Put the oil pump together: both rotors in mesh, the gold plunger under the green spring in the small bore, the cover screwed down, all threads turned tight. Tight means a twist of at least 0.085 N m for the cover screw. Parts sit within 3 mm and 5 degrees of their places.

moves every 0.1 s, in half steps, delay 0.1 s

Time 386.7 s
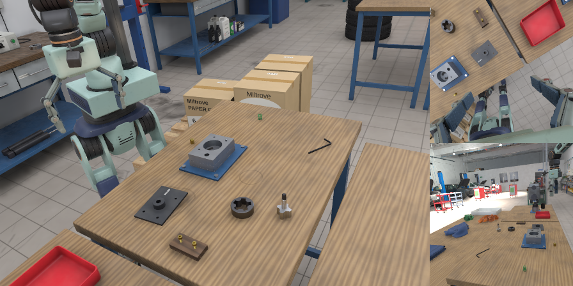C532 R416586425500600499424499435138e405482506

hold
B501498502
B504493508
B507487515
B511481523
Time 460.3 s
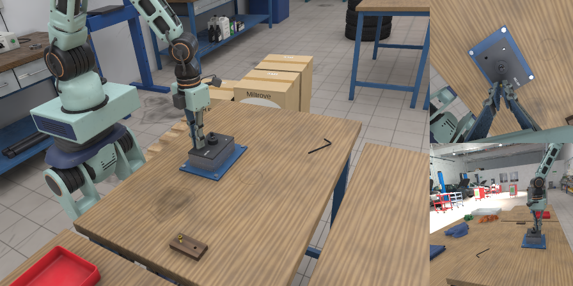C532 R472629460500600500550500413008e422488471

R502502501498602501500
R502502501500602500500
R500502500500602500500
R500502500500602500500
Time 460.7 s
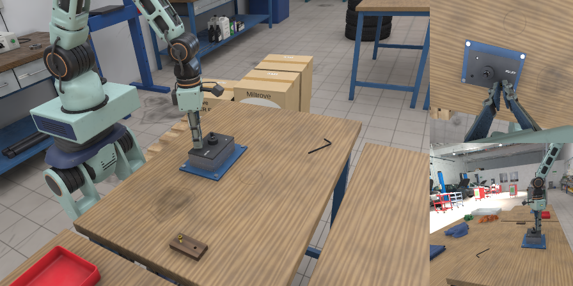C532 R472629460500600500484500401008e424488475

R500502500499600502500
R500502500499602502500
R500502500498602501500
R500502500498600499500
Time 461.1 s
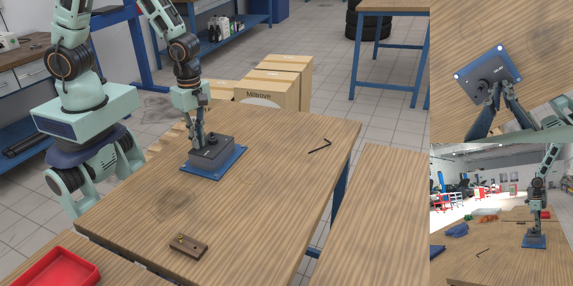C532 R472629460500600500419500441008e426488481

R500502500500600500500
R500502500500602500500
R500502500499602502500
R500502500499604502500
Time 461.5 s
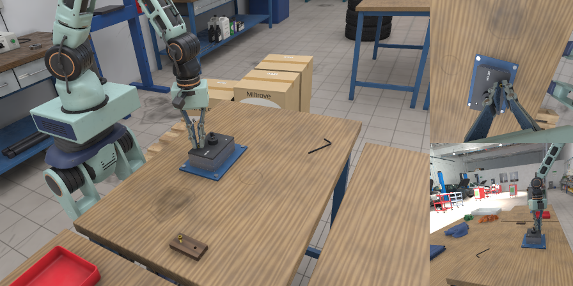C532 R472629460500600500401500513008e427488486

R500502500498602501500e514506537
R500502500498600501500
R500502500499600502500
R500502500500594500500
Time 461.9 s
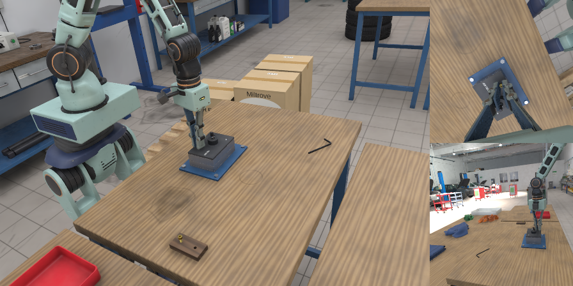C532 R472629460500600500439500579008e430489493

R500502500498578499500
R500502500499546502500
R500502500499516502500
R500502500500502500500
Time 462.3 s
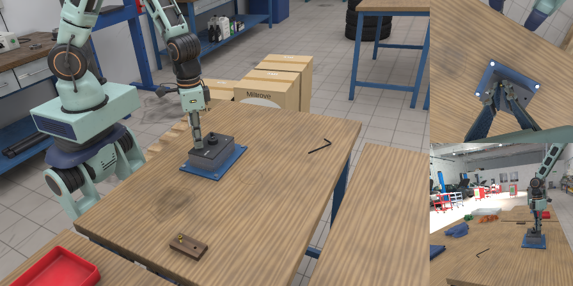C532 R472629460500600500482500598008e432491498

hold
hold
R500502500500464500510
R500502500500430500507
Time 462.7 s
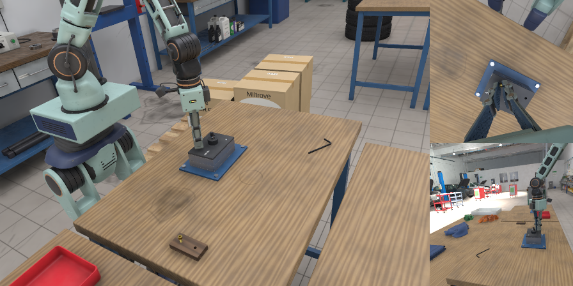C532 R472629460500600500479500598008e432491498

R500500500500410500500
R500500500501400498500
R500498500502396499500
R498498499502396501500
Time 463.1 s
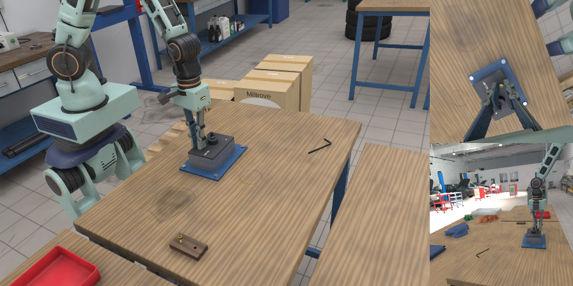C532 R472629461500600500421500561015e430489492

R500498500500396500500
R500500500501398498500
R500500500501396498500
R500500500500396500500
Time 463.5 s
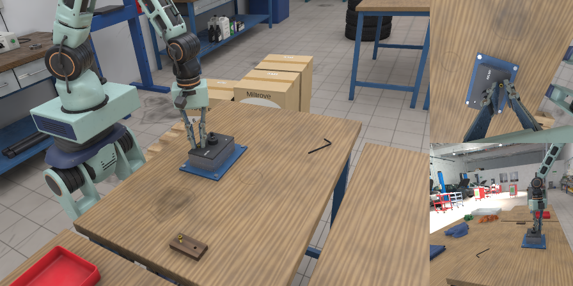C532 R472629461500600500401500487015e427488486

R500500500500398500500
R500500500502398501500
R500500500502396501500
R502500501500396500500
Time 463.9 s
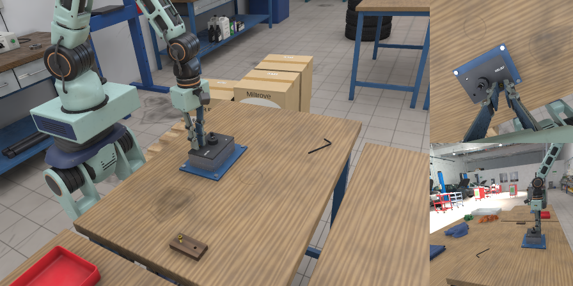C532 R472629460500600500447500415015e425488479

R500498500501398498500
R500500500502398501500
R500500500502398501500
R500500500500396500500
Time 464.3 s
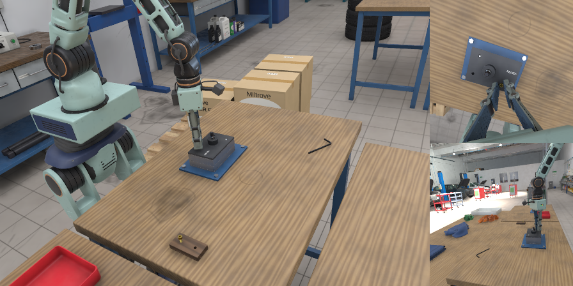C532 R472629461500600500512500401015e424488475

R500500500501396498500
R500500500501398498500
R500502500500398500500
R500502500502398501500
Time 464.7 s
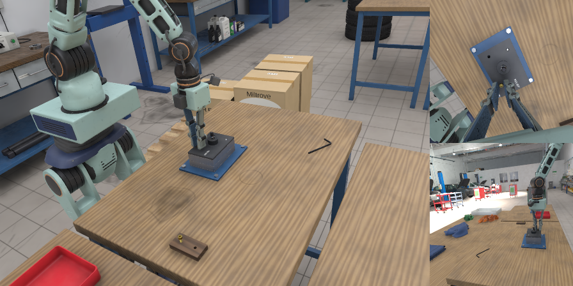C532 R472629460500600500579499439015e421488470

R500500500502398501500
R500500500501396498500
R500500500501396498500
R500502500500398500500
